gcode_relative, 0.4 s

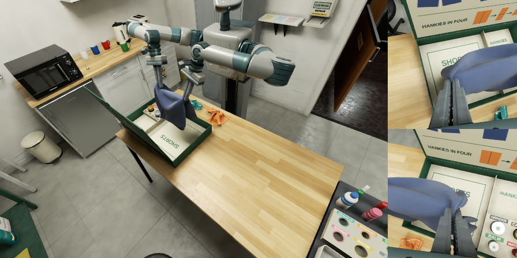R 572 -104 374, 31 25 -92, 14 -97 -21, 5. L 572 104 375, 31 -26 -92, -14 -96 22, 3. Base. Camera 1089 702 978, -45 -50 -74, -65 75 -11

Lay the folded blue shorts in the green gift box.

T1 G91 G1 X19.2 Y-1.4 Z-8.6 A6.8 B-8.9 C2.4 S2.9
T2 G91 G1 X19.7 Y1.2 Z-8.6 A-6.4 B-8.9 C-2.4 S5.0
